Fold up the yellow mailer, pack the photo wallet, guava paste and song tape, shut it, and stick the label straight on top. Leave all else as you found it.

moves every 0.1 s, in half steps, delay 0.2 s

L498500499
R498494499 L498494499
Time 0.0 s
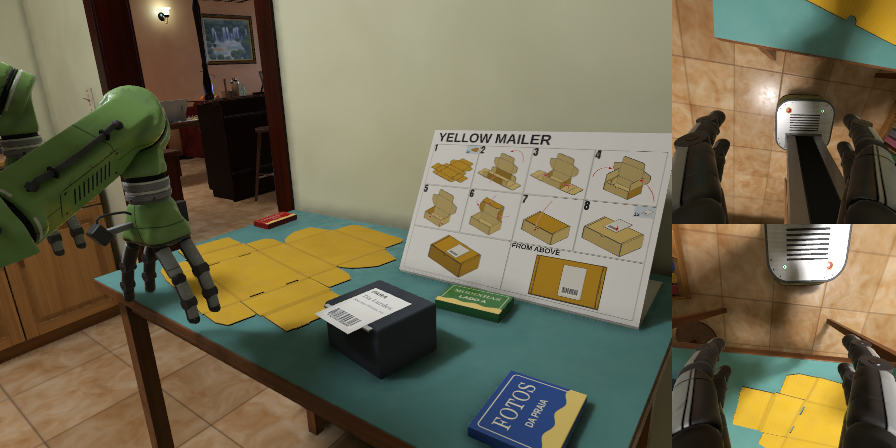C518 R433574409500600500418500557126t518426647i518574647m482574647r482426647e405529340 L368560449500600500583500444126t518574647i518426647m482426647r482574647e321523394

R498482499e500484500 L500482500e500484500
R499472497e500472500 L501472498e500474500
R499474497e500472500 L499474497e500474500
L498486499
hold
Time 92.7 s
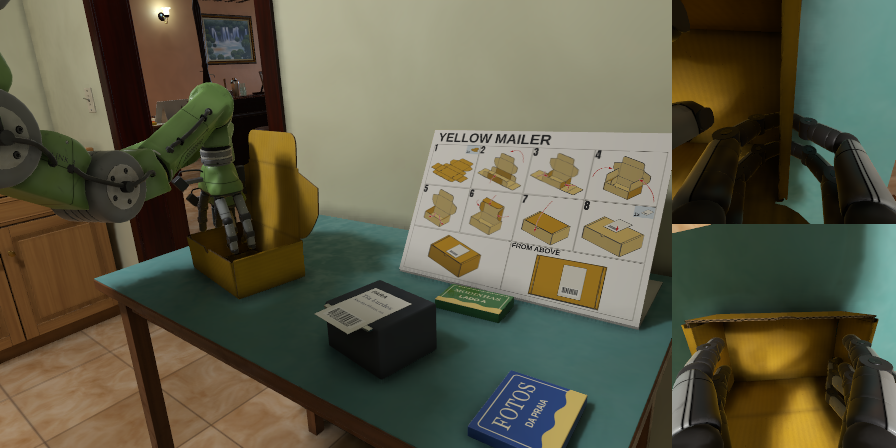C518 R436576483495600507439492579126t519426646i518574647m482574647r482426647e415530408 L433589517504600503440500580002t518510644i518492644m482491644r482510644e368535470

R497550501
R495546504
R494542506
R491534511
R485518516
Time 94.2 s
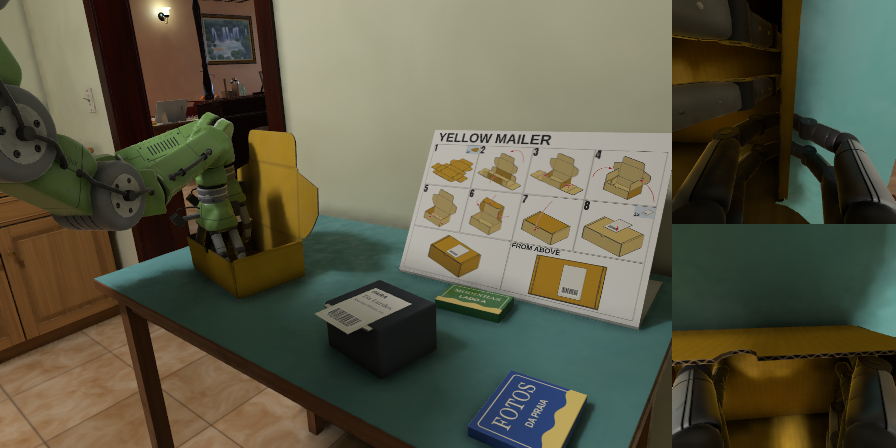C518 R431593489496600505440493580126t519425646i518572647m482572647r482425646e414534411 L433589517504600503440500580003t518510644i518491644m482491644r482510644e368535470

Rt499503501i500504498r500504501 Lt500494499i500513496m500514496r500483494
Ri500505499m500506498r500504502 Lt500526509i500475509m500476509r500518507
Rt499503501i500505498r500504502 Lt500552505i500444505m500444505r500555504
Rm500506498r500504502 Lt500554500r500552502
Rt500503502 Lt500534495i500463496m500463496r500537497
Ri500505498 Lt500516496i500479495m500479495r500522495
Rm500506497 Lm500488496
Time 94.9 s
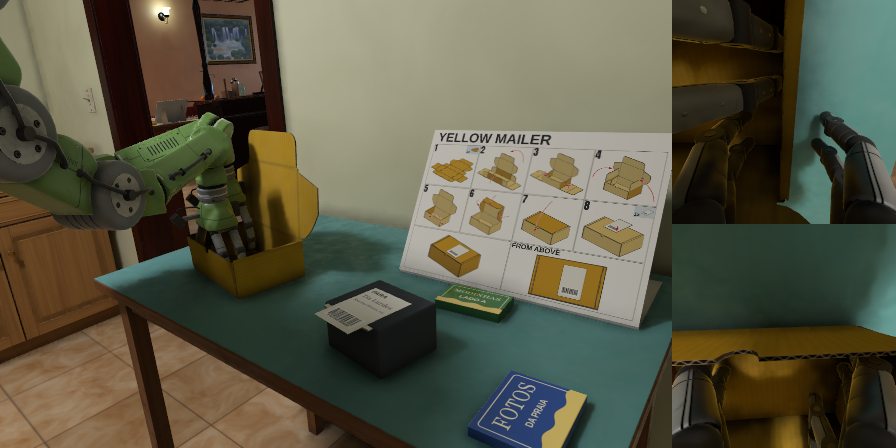C518 R431593489496600505440494580126t518426646i518573647m482573647r482425646e414534411 L433589517504600503440500580106t518563650i518441651m482441651r482557651e368535470

Rr500504502 Lt500504499
Rt499503501m500507498 Lt500503499i500498499m500498499
R497508498i500506498m500507498 L498498499t500495499i500502499m500502499r500498499
Rm500507497 L498492499t500487500i500508500m500508500r500492500
Rr500504501 L500486500t500488500i500511500m500512500r500489500
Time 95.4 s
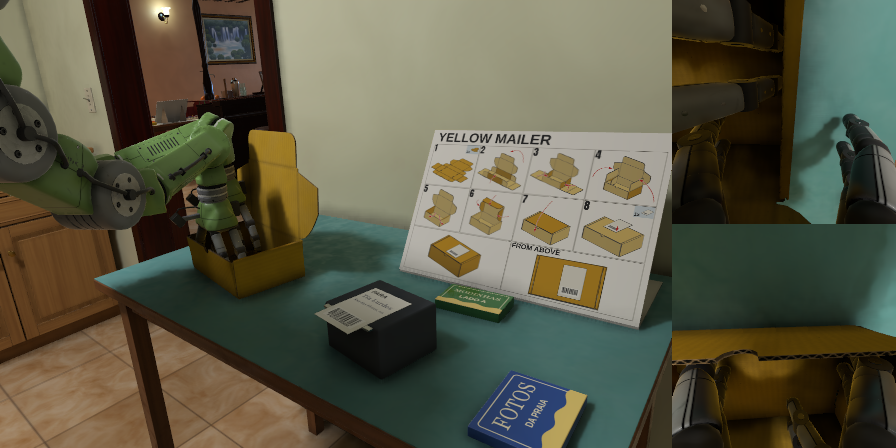C518 R431593489496600505440494580126t518426647i518574647m482573647r482426647e414534412 L433589517504600503440500580126t518573647i518427647m482427647r482573647e368535470

L500484500t500491500i500511500m500512500r500489500
Rt500502500i500505497m500507497 L498484499t500494500i500510500m500511500r500490500
L498476499t500496500i500510500m500511500r500490500
Rr500503501 L500468500t500496500i500510500m500511500r500490500
L500464500t500494500i500510500m500511499r500490500
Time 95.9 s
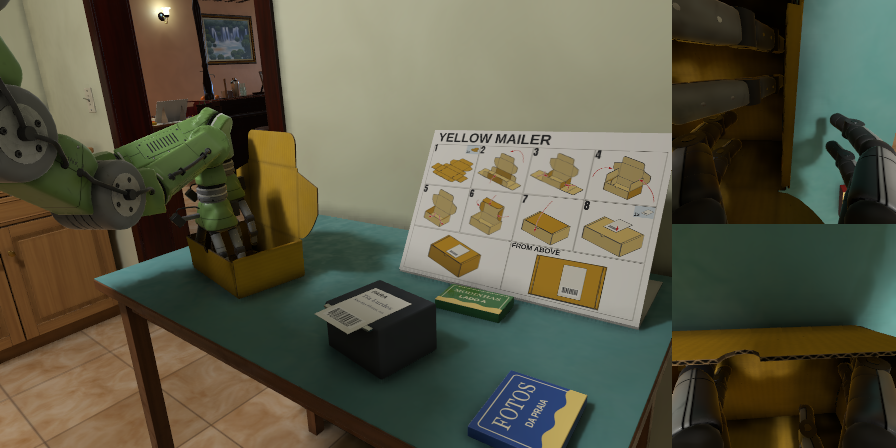C518 R431593489497600505440494580126t518426647i518574647m482574647r482427647e414534412 L433585517504600503440500580099t518557647i518442647m482444647r482557647e369534470

L501462498t500493500i500510497m500511494r500490497
L503466495497500498500t500492500i500511493m500512489r500489493
L505474492493502496500t500492499i500512487m500513486r500488487
L510482488490502493500t500492495i500512487m500511490r500488487
Rr500502501 L514490483489500491500t500492492i500510491m500503495r500490491
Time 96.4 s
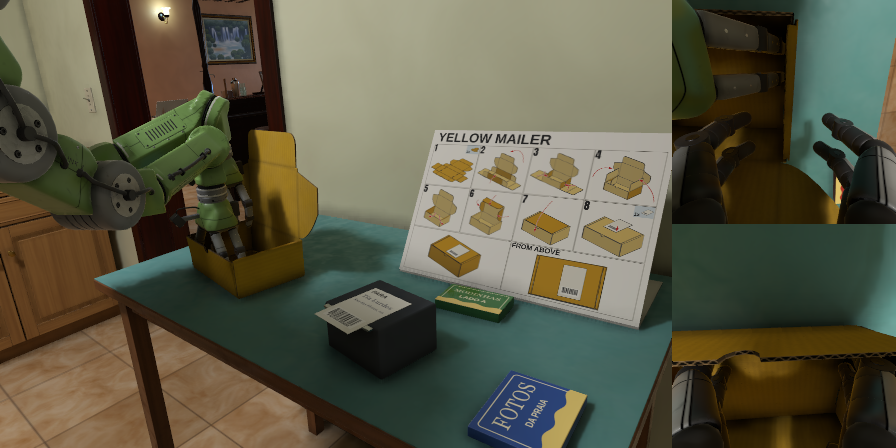C518 R431593489497600505440494580126t518426646i518574646m482574647r482427647e414534411 L434576516506600502440502580071t518547647i518460642m482463638r482540642e370531471

Ri500504499 L514494483489500491500t500491489i500503496m500502498r500497496
L513496484489502491500t500488489i500502499m500503500r500498499
L509502489493502493500t500490492i500502500m500503500r500498500
L505508492496500495500t500493500i500509497m500508497r500491497
L504508493498500496500t500507504i500501500m500501500r500499500
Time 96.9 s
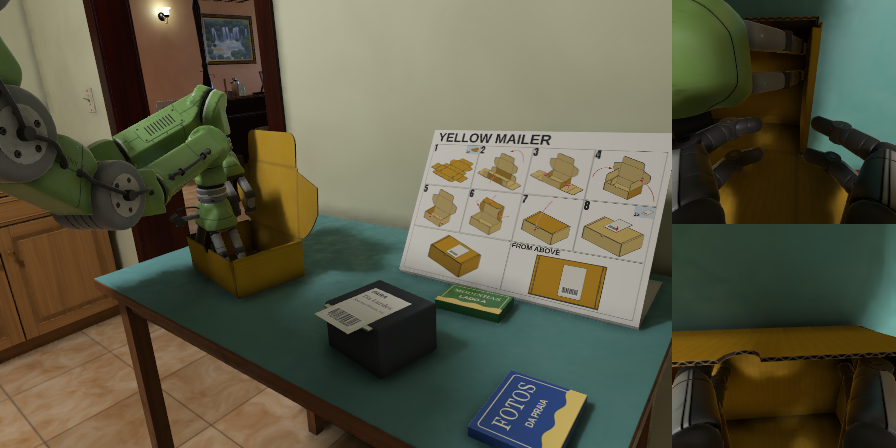C518 R431593489497600505440494579126t518426646i518574647m482574647r482426647e414534411 L437574512514599492441514580044t518531633i518471631m482472631r482529631e369532472

Rt500501501 L504510493497500498500t500502498
L502514497t500499496i500497501m500497501r500503501
Rr500502501 L500518500
R498508499m500507496 L498520499
R496510500503500502500 L499522497t500498501
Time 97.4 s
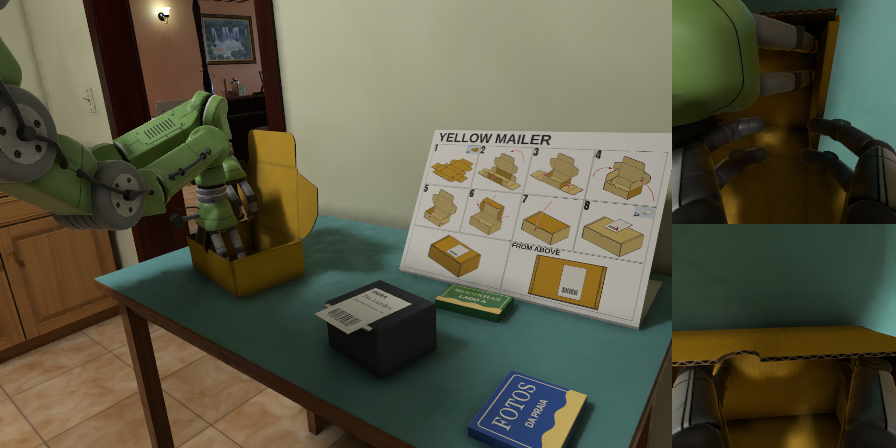C518 R431593489496600505440494579126t518426647i518574647m482574647r482426647e414534411 L439578511515598490442517579039t518528630i518473631m482473631r482527631e369533471

R494510501 L499526497
R496510502501500503500i500505497 L499528497498500499500
R497512501499500502500 L499530494t500501504
R497512501498500499500i500507497m500509497 L499532494t500502505
R496514502498500499500t501502501 L499534494t500502506r500502501
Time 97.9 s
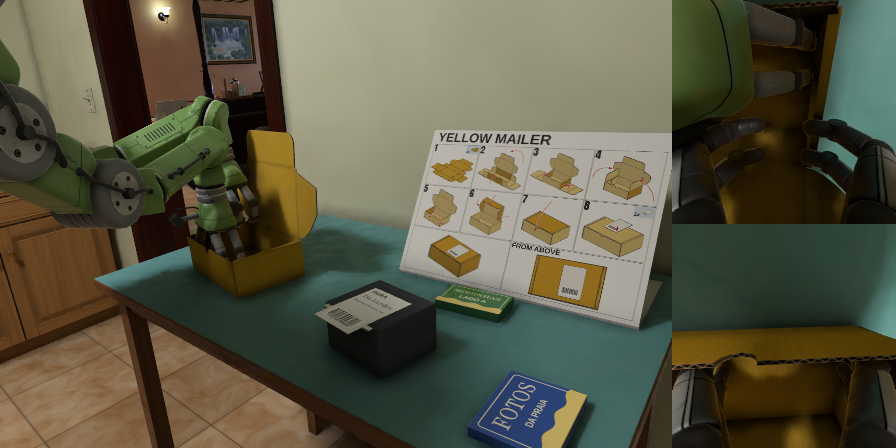C518 R431594489498600504440496580126t518426647i518573647m482573646r482426646e414534413 L439579511515599492441515580037t518526627i518473631m482473631r482526630e369534471

R497512501497500501500t501502501m500509497 L499536494t500502507
R500508496499500502500 L499538494t500503508
R505504492502500504500i500506497 L499540494r500503502
R507498490504500505500 Lt500504509r500504502
R505494492507500507500m500506497 L500538493t500506510
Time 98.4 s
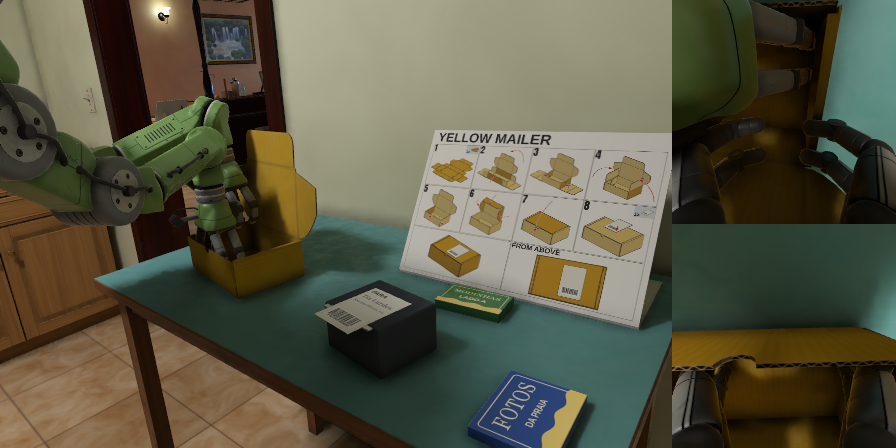C518 R431594489499600502440498580126t518428647i518575646m482575646r482428647e414534413 L438579511514599493441514580035t518524627i518473631m482473631r482525630e370533471

R507496497t500499499i500498501m500503498r500499500 L500528493r500506502
Ri500495502m500501499r500498499 L500520493t500508511r500506502
R503500502t500498499m500496501 L499514494r500504501
Rm500494502 L499510494t500507508r500500499
Ri500499501m500495503 L499518494t500507506r500498499
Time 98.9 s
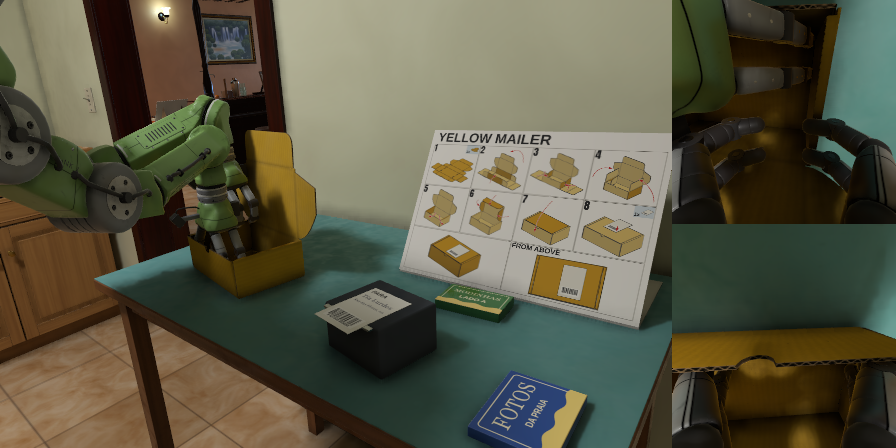C518 R432593487496600505440493580126t519427647i518576645m482580644r482427647e414535410 L439578511514599492441515579036t519526631i518473631m482473631r482529632e370533471

Rm500497502 L498528496r500497499
L498536496
L498542496t499507505
L499544494t499508505
L499544494
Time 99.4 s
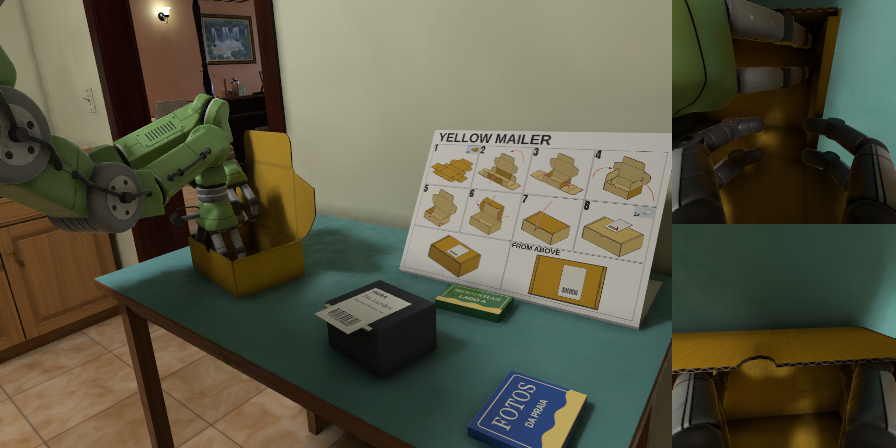C518 R432592487496600506440493580126t519426647i518574647m482575647r482426647e414535410 L439578511515599493441515579036t519525631i518473631m482473631r482527631e370533472

L499544494
R503500502 L499540494t500509508
R509488497502500501500i500499500 L498532496
R514468493503500502500 L498524496
R513436492 L498516496
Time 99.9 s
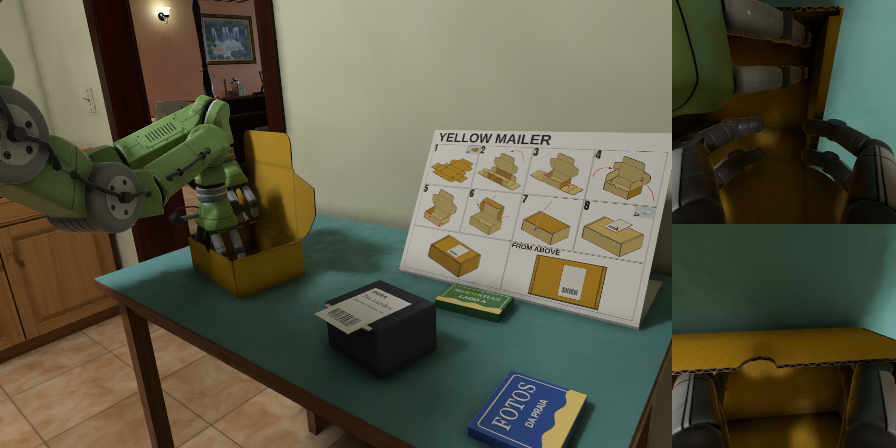C518 R432592487496600506440493580126t519426647i518574647m482574647r482426647e414535409 L439579511514599493441514579037t518526629i518473631m482473631r482527631e370533471

R510410492 L497506498t500509508
R514402483i500501500 L493480503
R519408474 L484454514
R520432470 L468444539t500500499
R517462470497500501500 L451454557t500494494
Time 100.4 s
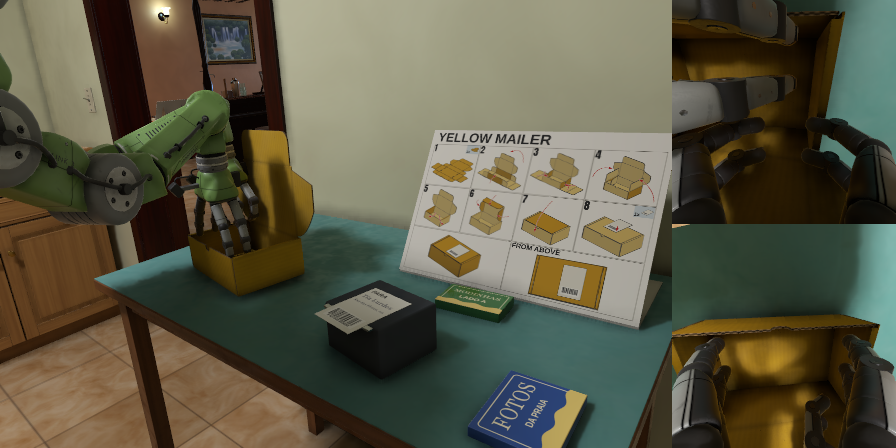C518 R437569483495600508440491580126t519426647i518574647m482574647r482426647e416529407 L438574512515598491441517579046t518535637i518473631m482473631r482527631e369532472

R510484480 L456470550t500493494
L472482532
L487492516
hold
hold
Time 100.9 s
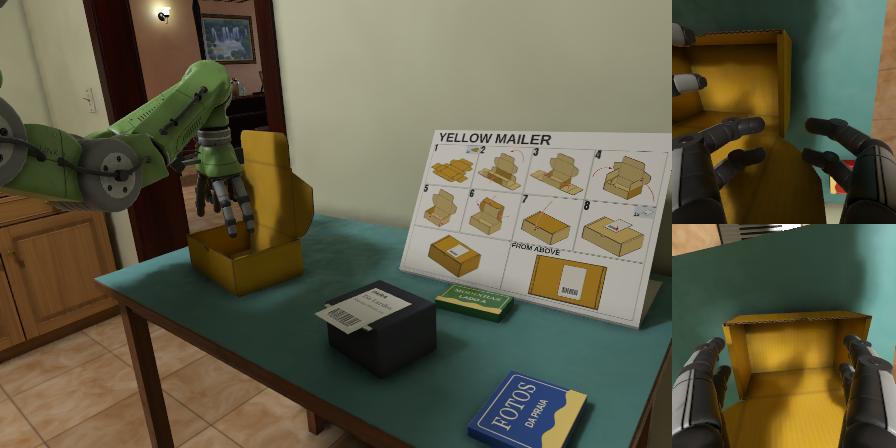C518 R439564479495600507440491580126t519426647i518574647m482574647r482426647e416526406 L429566523516598490442518579039t518528631i518473631m482473631r482527631e367528477

hold
L499498497
hold
R499500497
hold
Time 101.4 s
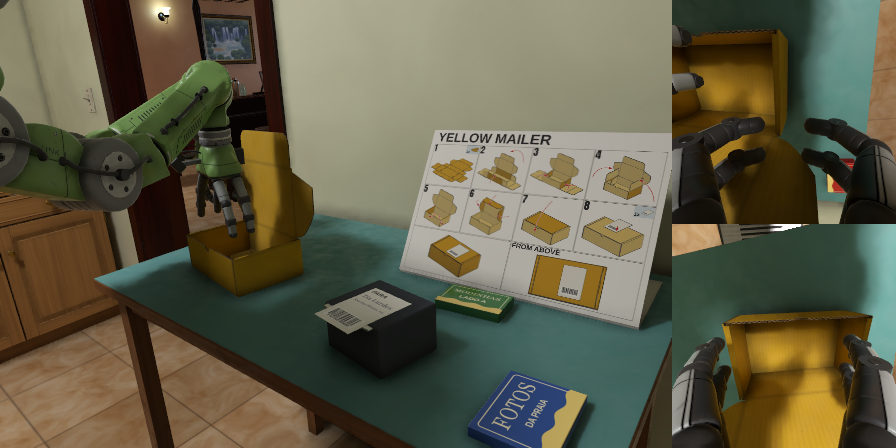C518 R439564479495600507440492580126t519426647i518574647m482574647r482426647e416526406 L429566523516598490442518579038t518527631i518473631m482473631r482527631e367528477

hold
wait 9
R510500485t500503500i500497500m500497500r500503500 L487498499502500501500t500503499i500497500m500497500r500503500
R523500472500498500500t500505500i500495500m500495500r500505500 L468498501505500503500t500507503i500491505m500491505r500509505
R541502451t500505500m500496500r500505500 L443500504509498508500t500510509i500486513m500486513r500514513
R558502435498496499500t500504500i500496500m500496500r500504500 L423500505511498512500t500511513i500488513m500488513r500512513
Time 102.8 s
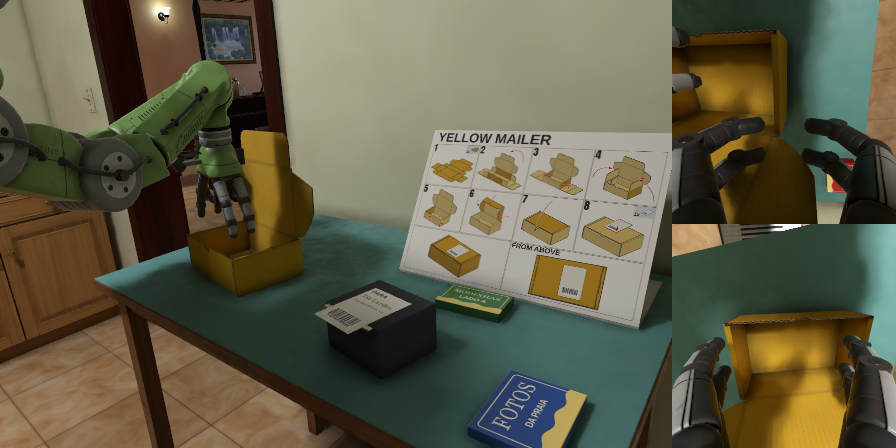C518 R441565477495600507440492579126t519428647i518572647m482572647r482429647e417526404 L427566524515598491442517580042t518529631i518471631m482471631r482529631e366528476

R567504426498496499500t500503500i500496500m500496500r500504500 L414498504511498512500i500493508m500493508r500507508
R570504424498496499500t500503500i500496500m500496500 L416498505511498512500
R570506424498496496500t500501501i500496501m500496501r500504501 L435500505508498510500
R570506424498496496500t500514503i500477503m500477503r500523503 L459502504506498506500
R570506424497496498500t500501500i500498500m500498500r500503500 L480500501504498505500t500502500
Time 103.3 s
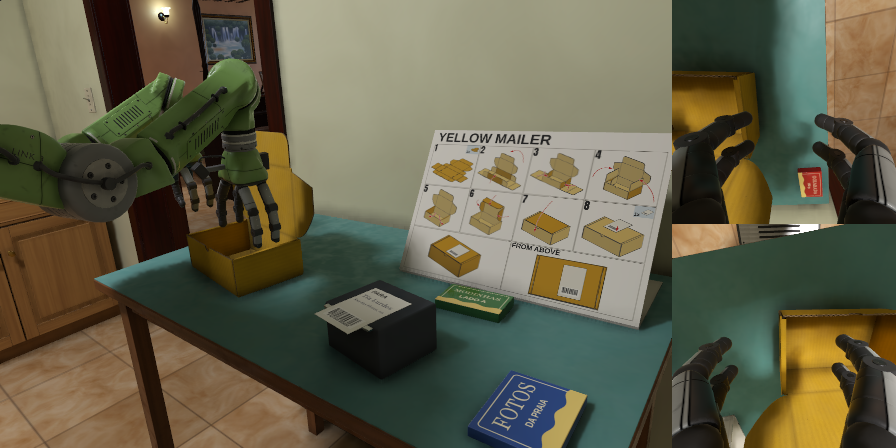C518 R457565459495600506437492577114t519435647i518565647m482565647r482435647e419526394 L407566526507600501439503579068t518541645i518457645m482457645r482543645e356529469

R570506424497496498500t500512501i500483501m500483501r500517501 L494500498
R570506424497496498500t500494498i500511498m500511498r500488498
R570504424498496499500i500511498m500511498
R570504424498496499500
R570504424498494496500
